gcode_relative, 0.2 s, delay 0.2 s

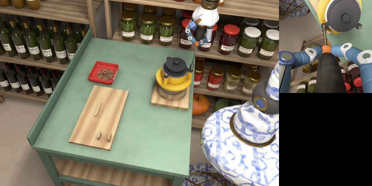R 293 -235 318, 2 -8 -100, 52 -85 8, 18, tips 0 -14 146, 16 9 145, -16 9 145. Base. Camera 386 595 879, 10 -67 -73, -98 -18 3

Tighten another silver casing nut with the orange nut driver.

G91 G1 X1.4 Y-0.2 Z-0.1 A0.4 B-0.1 C-25.7 S3.5
